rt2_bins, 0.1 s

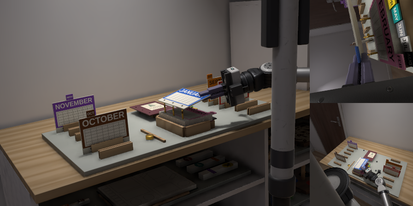R 519 204 120, 4 98 -19, 7 -19 -98, 3. Base. Camera -604 544 418, 95 -16 -26, -18 -98 -8

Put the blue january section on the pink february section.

0 128 128 125 128 128 128 255 128 128 128
